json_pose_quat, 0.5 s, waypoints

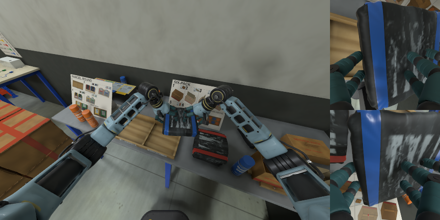R 544 -141 1070, 20 39 -90, -1 92 40, 70, tips 18 -52 130, 19 34 131, -19 34 131, -19 -53 130. L 553 -24 1069, 15 -41 -90, -14 -91 40, 69, tips 19 43 131, 19 -42 131, -19 -43 131, -19 43 131. Base. Head 0 44. Camera 138 -3 1531, 72 0 -70, 0 -100 0
{"right": {"position": [0.544, -0.141, 1.070], "rotation": [0.100, 0.018, 0.974, 0.203], "gripper": 0.070, "thumb": [0.018, -0.052, 0.130], "index": [0.019, 0.034, 0.131], "middle": [-0.019, 0.034, 0.131], "ring": [-0.019, -0.053, 0.130]}, "left": {"position": [0.553, -0.024, 1.069], "rotation": [0.208, 0.973, -0.053, 0.087], "gripper": 0.069, "thumb": [0.019, 0.043, 0.131], "index": [0.019, -0.042, 0.131], "middle": [-0.019, -0.043, 0.131], "ring": [-0.019, 0.043, 0.131]}, "base": [0.000, 0.000, 0.000], "head": [0.001, 0.767]}

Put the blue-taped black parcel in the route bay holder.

{"right": {"position": [0.543, -0.133, 1.072], "rotation": [0.101, 0.015, 0.972, 0.212], "gripper": 0.055, "thumb": [0.018, -0.039, 0.131], "index": [0.019, 0.033, 0.131], "middle": [-0.019, 0.035, 0.131], "ring": [-0.019, -0.036, 0.131]}, "left": {"position": [0.551, -0.029, 1.071], "rotation": [0.218, 0.970, -0.056, 0.087], "gripper": 0.054, "index": [0.019, -0.024, 0.130], "middle": [-0.019, -0.019, 0.128]}}
